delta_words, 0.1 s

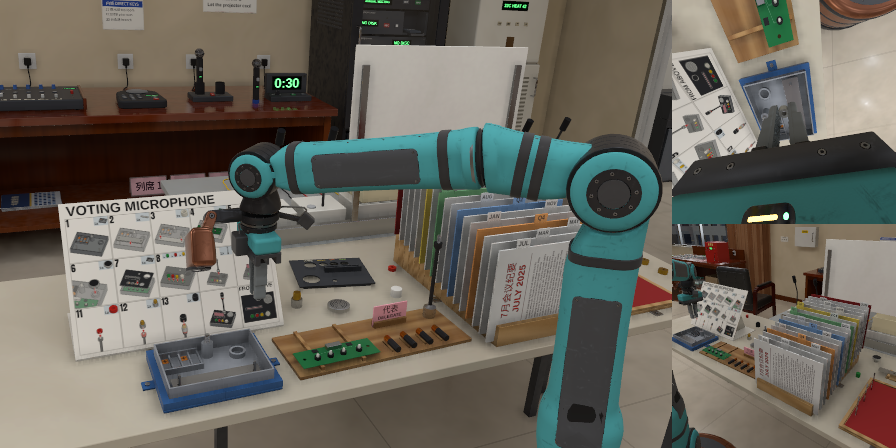R -105 558 1075, 1 100 0, 41 0 -91, 13. Base. Camera 737, 2 37 93, 100 -7 0

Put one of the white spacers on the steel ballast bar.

R right 1 down 67 near 14 tipaway 0 close 4 B500500500
